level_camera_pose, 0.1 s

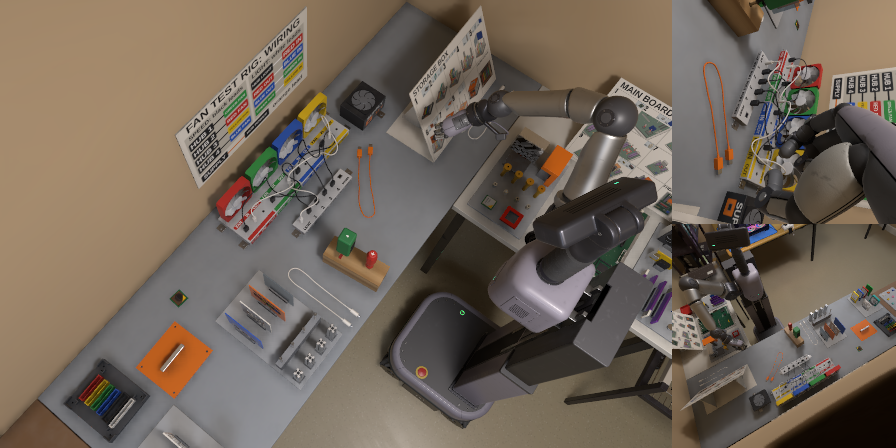R 368 1372 819, -20 91 36, -88 0 -47, 7, tips 15 26 90, 15 53 92, 5 37 62, -8 34 56. Base. Camera 2443, 4 93 36, 100 -5 0
R592843455480591536412500453007t500500500i500500500m500500500r500500500 B500500500

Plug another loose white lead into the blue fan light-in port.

R584846437479592534414500448007t500499500
